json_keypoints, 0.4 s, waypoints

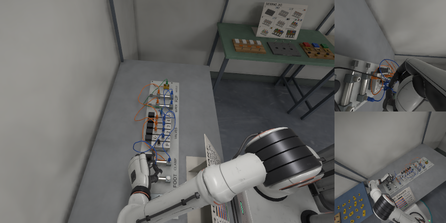R 554 -55 153, -56 -56 -61, 68 -73 5, 0, tips 26 51 155, 26 78 156, 9 64 89, -14 61 79, -31 60 72. Base. Camera 539 211 903, -3 -60 -80, -100 -2 6
{"arm": {"points": [621.3, 12.2, 226.2, 547.5, -47.7, 152.2, 561.2, -62.3, 153.2], "thumb": [25.6, 51.0, 154.8], "index": [26.1, 77.9, 156.5], "middle": [9.1, 64.2, 88.7], "ring": [-14.1, 60.8, 78.8], "little": [-31.2, 59.9, 71.7]}, "base": [0.0, 0.0, 0.000]}

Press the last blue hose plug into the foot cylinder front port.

{"arm": {"points": [594.6, -8.5, 192.7, 495.8, -26.0, 126.2, 500.7, -45.4, 127.0], "thumb": [28.1, 65.2, 148.2], "index": [29.1, 64.5, 148.0], "ring": [-14.6, 60.5, 79.1], "little": [-31.1, 59.8, 71.5]}}
